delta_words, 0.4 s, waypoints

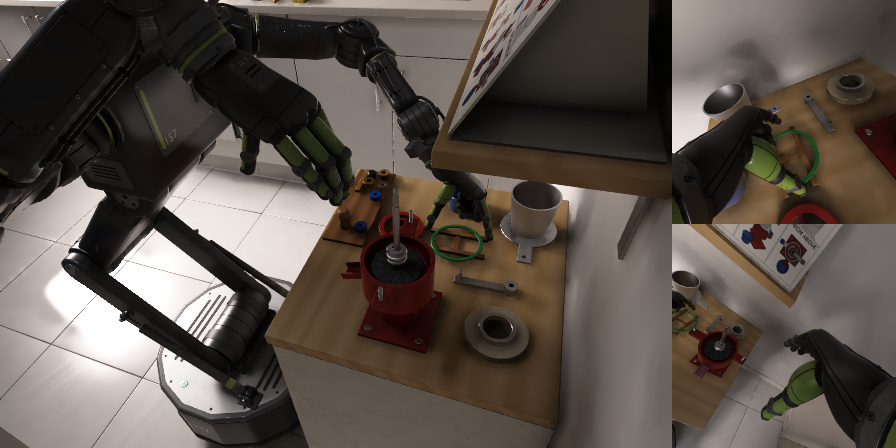R -76 293 404, 0 100 0, 93 0 -37, 96, tips 15 -12 123, 21 106 124, 4 106 125, -13 107 122, -28 104 102. L 176 642 652, -13 93 -35, -93 0 36, 71, tips 16 12 123, 15 -106 123, 6 -43 74, -10 -40 66, -21 -39 59. Base. Camera 686, -7 68 73, 99 10 0

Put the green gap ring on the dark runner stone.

R right 0 L right 1 down 30 away 2 tipaway 0t500500500i500500500m500500500l500500499 B500500500
